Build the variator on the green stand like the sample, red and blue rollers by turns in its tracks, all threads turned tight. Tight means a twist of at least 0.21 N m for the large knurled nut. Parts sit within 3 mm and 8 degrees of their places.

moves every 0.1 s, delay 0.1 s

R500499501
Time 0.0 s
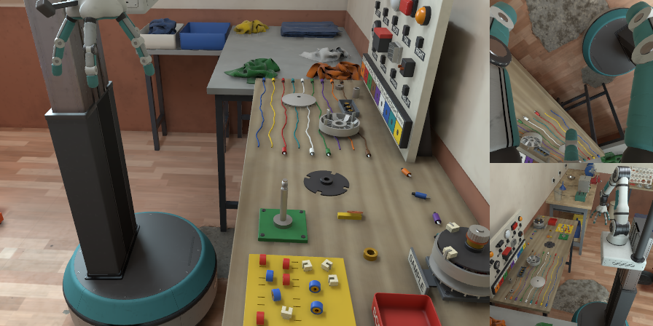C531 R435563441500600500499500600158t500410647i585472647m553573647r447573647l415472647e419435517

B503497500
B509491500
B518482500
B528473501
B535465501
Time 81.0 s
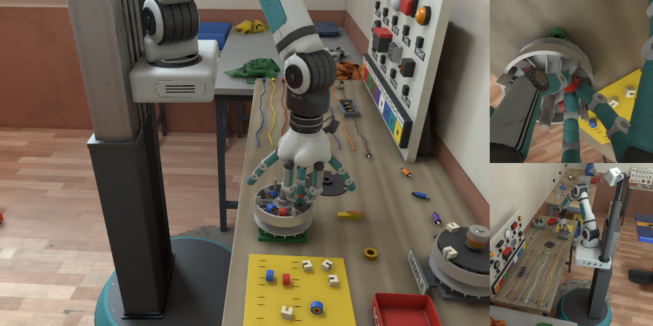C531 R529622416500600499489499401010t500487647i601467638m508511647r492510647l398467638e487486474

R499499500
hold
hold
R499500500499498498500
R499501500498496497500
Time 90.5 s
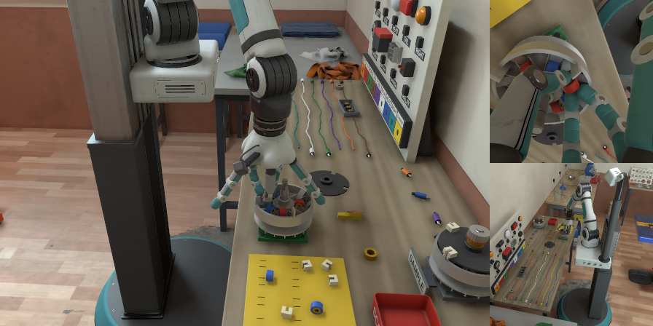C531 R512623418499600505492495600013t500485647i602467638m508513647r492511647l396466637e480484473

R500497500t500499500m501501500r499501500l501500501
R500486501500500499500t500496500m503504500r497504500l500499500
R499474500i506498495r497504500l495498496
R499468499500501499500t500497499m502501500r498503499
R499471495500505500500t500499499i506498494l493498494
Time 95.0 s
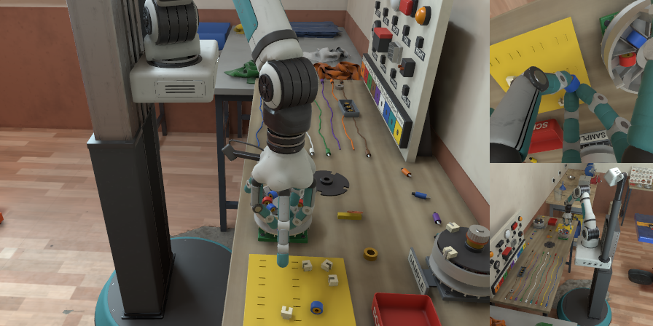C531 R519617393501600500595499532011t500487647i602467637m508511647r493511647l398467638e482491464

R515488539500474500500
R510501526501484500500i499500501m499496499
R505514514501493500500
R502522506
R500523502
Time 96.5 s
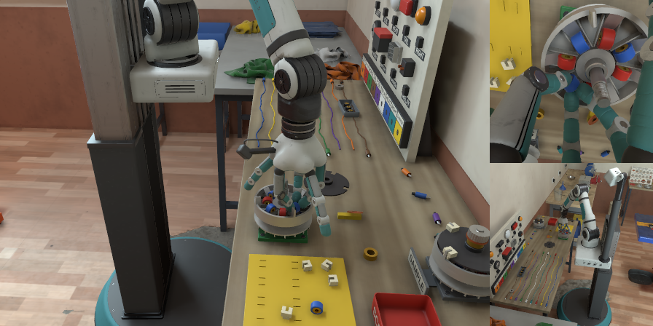C531 R526623411503600497575500566010t500486647i602467638m508510647r493510647l398467638e485487471

hold
R499501501
hold
R499499501
R499497502
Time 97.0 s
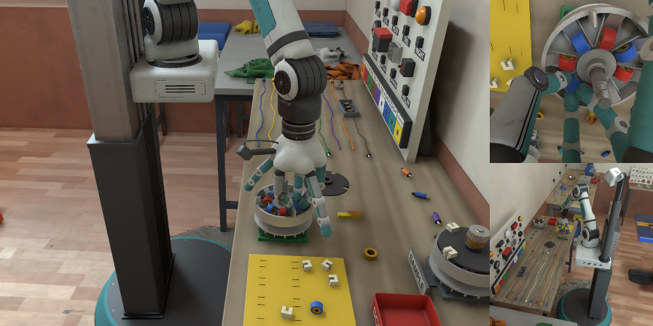C531 R527623411503600497575499566010t500486647i602467638m507510647r493510647l398467638e485487471

R499497502
R500498501499499501500
R500501501
R499503501
R499503501
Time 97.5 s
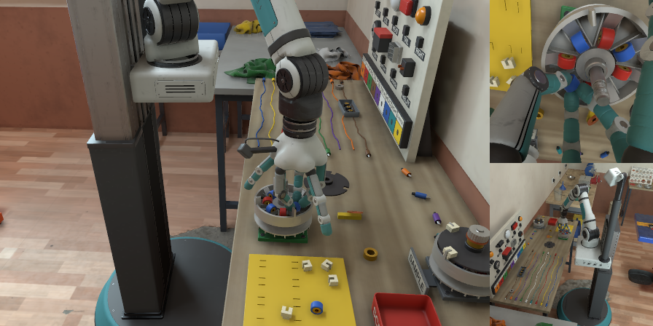C531 R527623411502600497575501566010t500486647i602467638m508511647r493510647l398467638e485487471

hold
Rm500497499r501496499
hold
hold
R499499501
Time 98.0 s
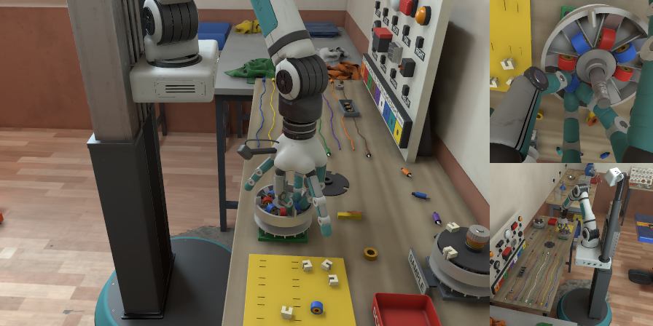C531 R527623411502600497575501566010t500486647i602467638m508510647r493510647l398467638e485487471

R499497501
R499497502
R500498502499499501500
R500501501
R500503501
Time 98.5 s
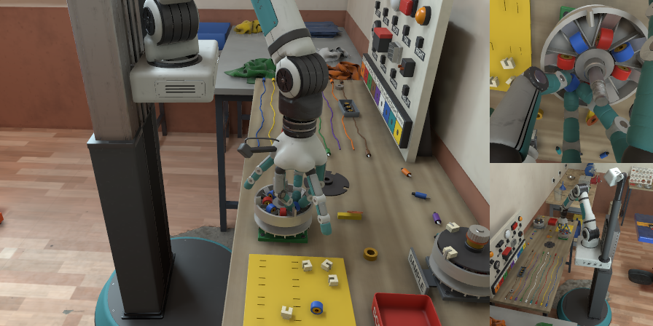C531 R527622411501600496575501567010t500486647i602467638m508510647r493510647l398467638e485487472

R499503501
hold
hold
R499500501
R499498501
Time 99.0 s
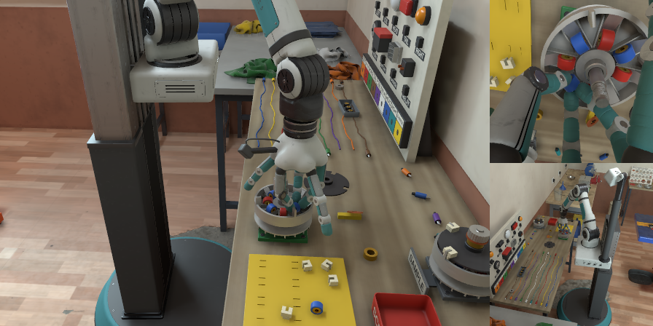C531 R527623411501600496574502567010t500486647i602467638m508510647r493510647l398467638e486487472

R500498501500501500500
R501498501500502499500
R501501501
R500503500t500506497m499498499r500496498
R499503501
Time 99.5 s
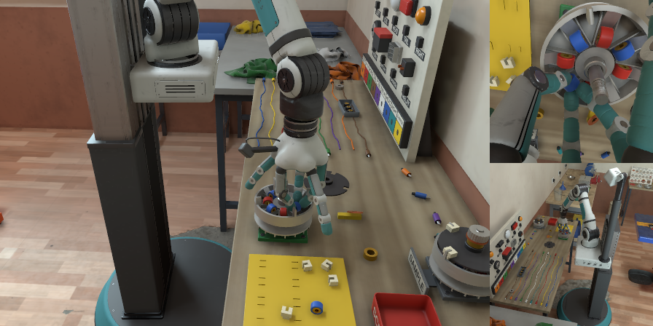C531 R527623411502600496575501566010t500486647i602467638m508510647r493510647l398467638e486487472

R499502501
hold
hold
hold
R499500501501500501500t500504498m500499500r501497499
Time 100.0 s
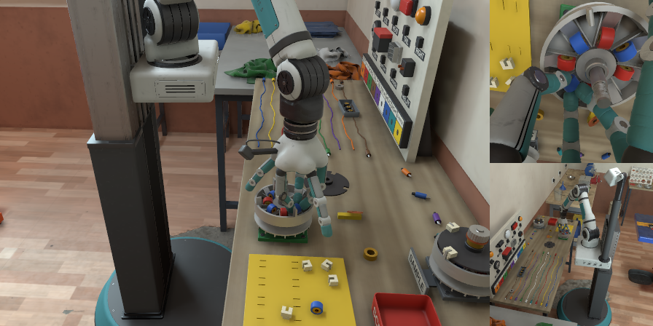C531 R527624411502600496575501566010t500486647i602467638m507510647r492510647l398467638e486487471

Rt500501500r500499500
Rt500499500m501500500r500501500
Rm501501500r499501500
Rt500500499m501502500
Rt500500499m502503500r499501500
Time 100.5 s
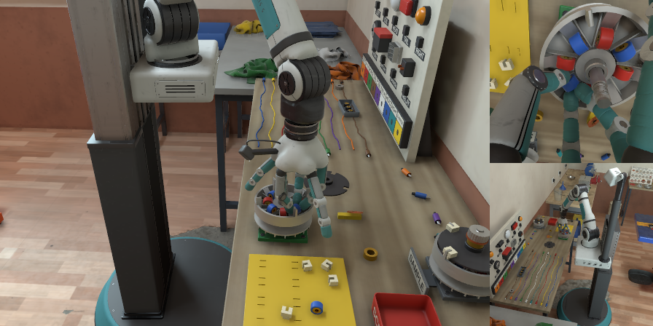C531 R527624411501600497575501566011t500484648i602467638m507509646r492510647l398467638e486487471

Rt500498500m503504501r498502500
Rt500497499m503505501
Rm504505502r499502500
Rt500498500m504505502
Rm504506503
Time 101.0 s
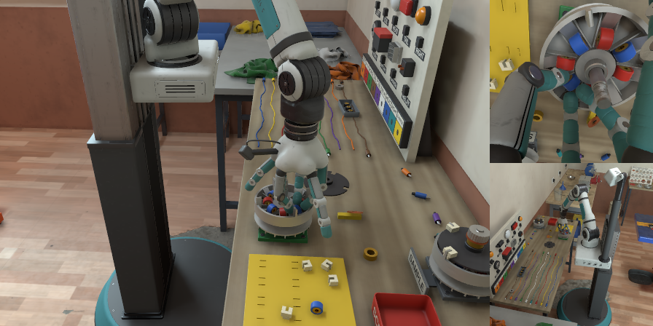C531 R527624411501600497575501566015t500482646i602467638m508511645r490512647l398467638e486487471

hold
R499496501m504506503
R500484499500499500500t500498501m504507503
R500474494500496500500t500497501i503499498m505508503r498502500l497499498
R500473482500491499500t500499500i507498495m501502501r499502500l494498495
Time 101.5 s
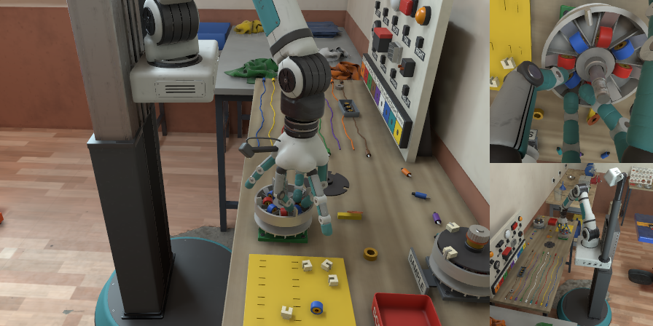C531 R527621411501600497575501566020t500481647i602467638m511515647r490513647l398467638e485486472

R501483469500487498500t500501500i508497493m499499499l492498494
R503501456500482498500t500502499i507498494m498497498l493498494
R504515448500477497500
R503521446499476497500i503499498l498499498
R502521446498476497500i504499496
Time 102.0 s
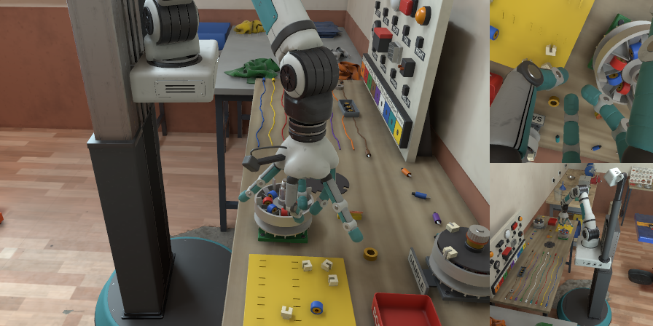C531 R529617392505600499553498585022t500481647i609465633m512516647r489515647l390464632e485493463

R503520448497477497500
R503519452497481497500i503499497
R502515463498489498500
R501510475499496499500
R500503489499499499500
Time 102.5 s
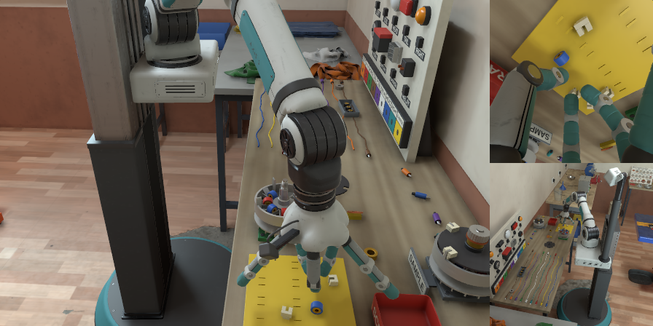C531 R530628365510600499518499598021t500481646i613464629m511516646r489515647l388463630e487514446

R500500498
hold
hold
R500507501
R500515501
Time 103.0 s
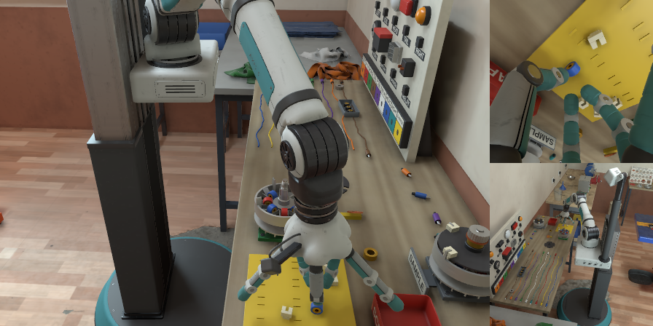C531 R531629362511599498517500598021t500481646i613464629m511516646r489515647l388463630e487517444

R500517501
R499514501t500501500m499499500r502498499
R499508501t500505500m497496500r504495499
R499502501
Rt500505500m497496500r503496500
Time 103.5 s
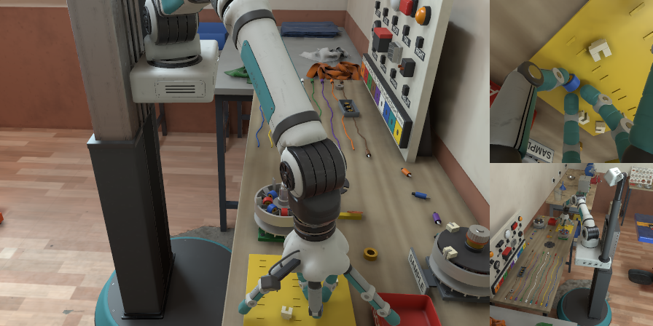C531 R531637362511599498517500598018t500483647i613464629m511515647r490513647l387463630e488521442

Rt500505500m497496500r503496500
Rt500499500m497496500r499500500
Rt500503498i499500501m498498498r502497498
Rt500504497i495501504l503501502
Rt500506497i494502505m499498498r503497498l504501504
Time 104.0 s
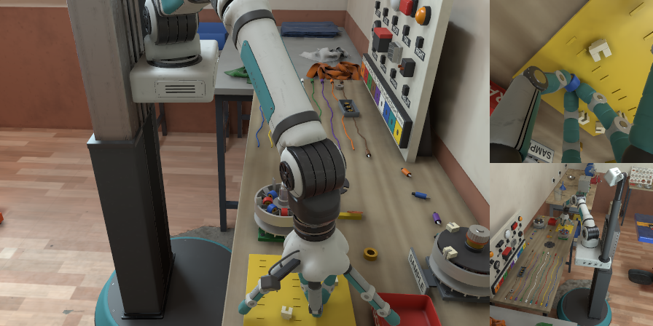C531 R531637362511599498517500598011t500485647i613464629m508511647r492510647l387463630e488521442

Ri494502505
Rt500505498i495502504r502496498l502501501
R499498502i495501504m498497498l501501501
R499490506i496501503l502501502
R499481512499498501500t500504498l504501503
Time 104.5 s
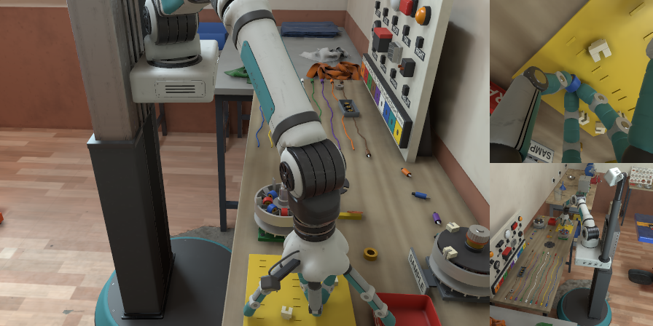C531 R531637362511599498517500598011t500487647i605466636m508511647r493511647l393465634e488521442

R499476526498492502500l502500501
R498476540498487504500
R497474547498483505500l501501501
R497473549497479506500l503501502
R498474550498477507500
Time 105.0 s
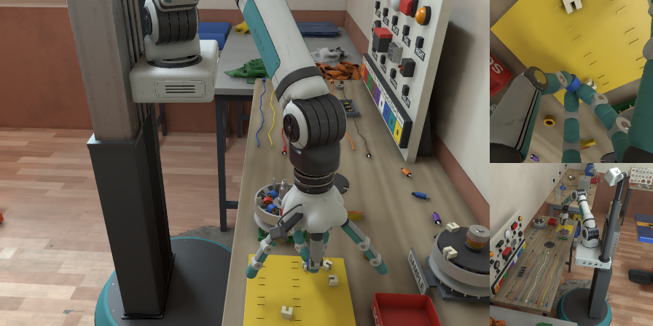C531 R530625378506600497499504600011t500487647i603466637m508511647r493511647l395466636e488503454

R498474551499477507500
R497474550499477507500
R497474550499476507500
R498475549500477507500
R498478547501479507500
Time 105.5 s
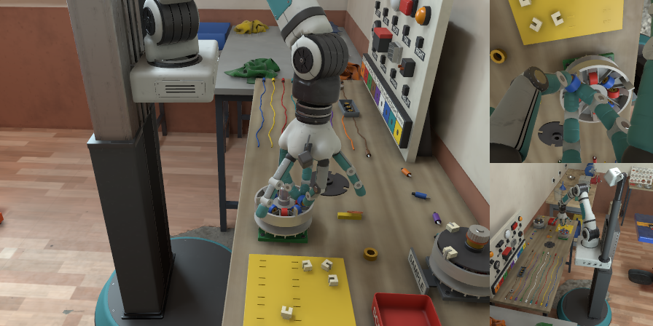C531 R529611405496600492456505590011t500487647i602466637m508511647r493511647l399467638e485485474

R498490538501484505500
R498505528501491503500
R499522515501495502500
R499533505
R499534501501499500500
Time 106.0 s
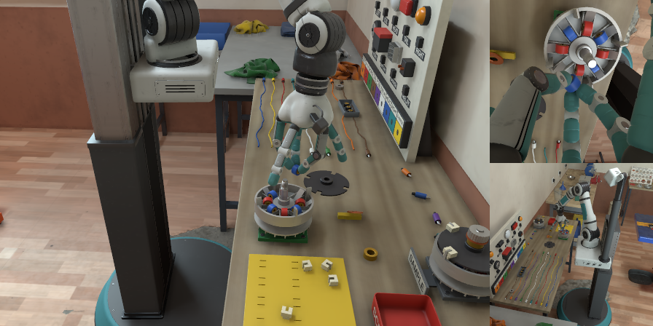C531 R528610423489599491434500575011t500487647i602466637m508511647r493511647l399467638e484479484

R499526501
R499514501
hold
R499499501499500500500
hold
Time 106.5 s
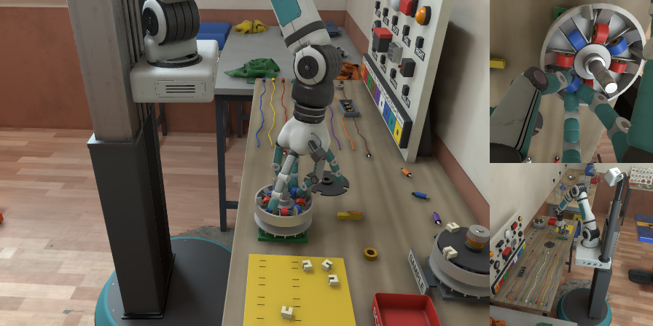C531 R528622424489599492433499574011t500487647i602466637m508511647r493511647l399467638e489484479

hold
R500500499
R500502499
R500503500500501499500
R499503501
